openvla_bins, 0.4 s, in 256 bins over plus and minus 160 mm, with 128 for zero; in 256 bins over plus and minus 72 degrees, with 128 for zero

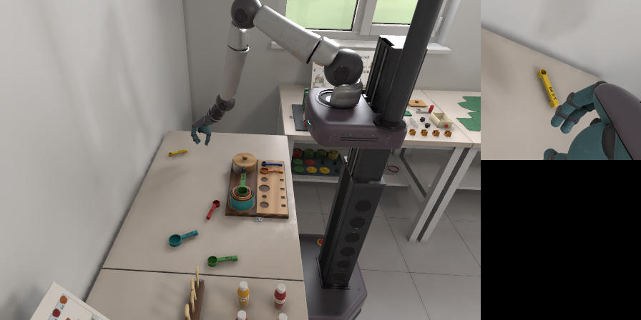R -168 -81 1377, 0 81 58, -91 -25 34, 26, tips 15 26 124, 23 67 125, 6 68 125, -10 40 66, -22 39 59. Base. Camera 845, 2 -81 -59

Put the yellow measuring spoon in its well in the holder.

70 133 157 127 164 155 70 128 128 128 128 128 128 128 128 128 128 128 128 128 128 128 128 128 128
